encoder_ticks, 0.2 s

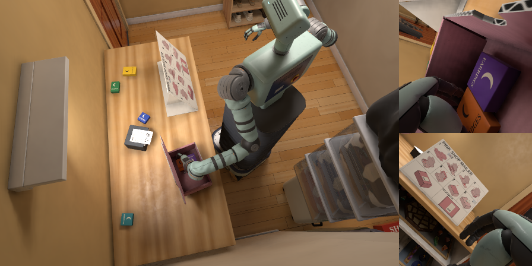R joints -6 53 -7 127 99 -61 -21, 328 -207 171, 17 31 -94, 46 82 35, 39, tips 13 14 104, 18 65 105, 3 65 105. L joints -41 1 66 100 103 -83 -81, -22 558 18, 12 36 -93, -97 24 -3, 79, tips 13 6 105, 18 -86 105, 3 -86 105. Torso joints 389. Base. Camera -366 658 1300, 32 -21 -93, -60 -80 -2
1982,2647,1964,3498,3177,1359,1813,39,13,14,104,18,65,105,3,65,105,1583,2057,2797,3190,3222,1101,1128,79,13,6,105,18,-86,105,3,-86,105,389,0,0,2048

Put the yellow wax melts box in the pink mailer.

1981,2647,1965,3498,3178,1359,1813,39,13,14,104,18,65,105,3,65,105,1549,2067,2794,3240,3243,1093,1179,80,13,6,105,18,-86,105,3,-85,105,389,0,0,2048
